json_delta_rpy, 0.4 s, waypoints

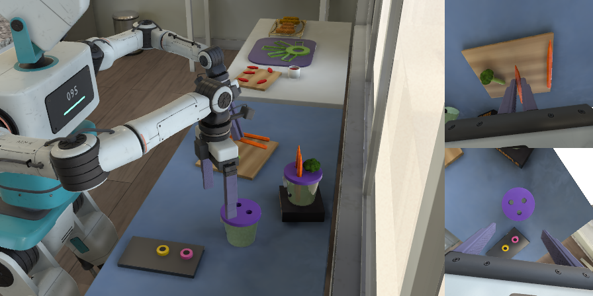R 526 -73 155, 1 -1 -100, 63 -78 1, 116. L 467 371 64, 34 -16 -93, 26 96 -7, 12. Base. Camera 779 -937 841, -23 82 -52, 97 25 -3

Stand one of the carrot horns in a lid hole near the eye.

{"right": {"position": {"x": -83.4, "y": -95.1, "z": 51.0}, "rotation": {"roll": -0.1, "pitch": 0.5, "yaw": 0.0}}, "left": {"position": {"x": 13.4, "y": -76.0, "z": 40.8}, "rotation": {"roll": -8.8, "pitch": 16.8, "yaw": 14.8}, "grip": 0.06}, "base": {"forward": -0.1, "left": 0.0, "turn_left": 0.0}}
